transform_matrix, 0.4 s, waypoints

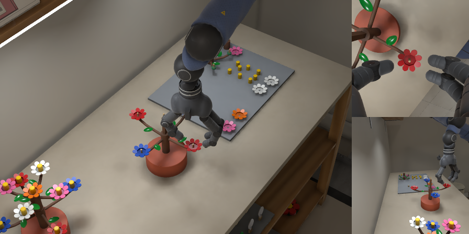R 699 101 174, -3 0 -100, -99 -14 3, 56, tips 0 -40 165, 15 39 167, -15 39 167. Base. Camera 306 1153 1390, 27 -65 -71, -93 -36 -3
matrix: 0.142 -0.989 -0.035 0.699 -0.990 -0.142 0.000 0.101 -0.004 0.035 -0.999 0.174; gripper: 0.056; thumb: 0.000 -0.040 0.165; index: 0.015 0.039 0.167; middle: -0.015 0.039 0.167
base: 0.000 0.000 0.000

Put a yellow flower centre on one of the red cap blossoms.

matrix: 0.141 -0.989 -0.036 0.700 -0.990 -0.141 -0.002 0.101 -0.003 0.036 -0.999 0.188; gripper: 0.057; thumb: 0.000 -0.040 0.166; index: 0.015 0.038 0.166
